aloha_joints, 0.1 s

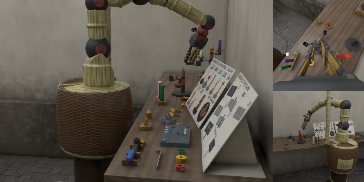R joints -44 0 69 47 38 74 69, 345 531 231, -47 37 -80, 63 78 -2, 23. Torso joints 263. Camera 945 -1457 499, -42 88 -22, 90 43 -1
[-0.766, -0.005, 1.205, 0.824, 0.664, 1.291, 1.202, 0.18, 0.263]

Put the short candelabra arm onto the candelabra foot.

[-0.790, 0.049, 1.183, 0.790, 0.665, 1.309, 1.178, 0.00, 0.263]
